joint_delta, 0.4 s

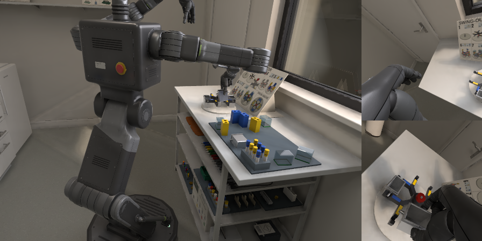R joints 75 64 -87 94 82 -43 1, 518 -307 965, 0 1 -100, 86 50 0, 18, tips 15 24 124, 16 69 125, 6 45 62, -10 43 56, -22 41 51. L joints 106 -3 -57 68 56 -110 59, 500 -69 1338, 0 0 -100, -100 0 0, 96, tips 15 12 123, 21 -106 124, 4 -106 125, -13 -107 122, -28 -104 102. Torso joints 378. Base. Camera -803 -639 1367, 83 38 -41, 43 -90 4

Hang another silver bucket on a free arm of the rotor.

R498495499494496504501485t501514497i501487497m500499501r500499500l501500501 L500500500499500500499500
